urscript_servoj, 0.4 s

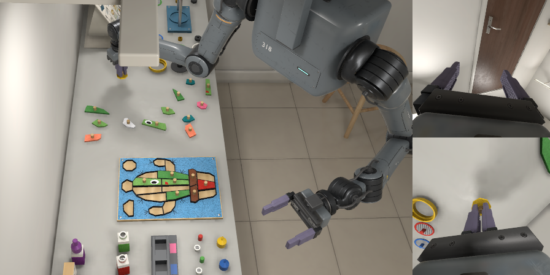R joints 4 10 71 79 21 -90 2, 159 -680 65, 0 0 -100, 100 -7 0, 11. L joints -36 14 22 137 -25 -7 29, 428 296 399, 97 -26 -3, 26 97 0, 94. Torso joints 573. Base. Camera 1075 578 1470, -50 -42 -75, -71 70 8
servoj([0.0616, 0.1759, 1.2357, 1.3741, 0.3612, -1.5628, 0.0407]) # right
rq_move(226) # right
servoj([-0.6210, 0.2438, 0.3877, 2.3935, -0.4314, -0.1167, 0.4983]) # left
rq_move(0) # left
set_torso([0.573])
set_base([0.000, 0.000, 0.0000])

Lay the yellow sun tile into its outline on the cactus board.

servoj([-0.0084, 0.0292, 1.0187, 1.5920, 0.3947, -1.6175, 0.0963]) # right
rq_move(255) # right
set_base([0.000, 0.000, -0.0002])
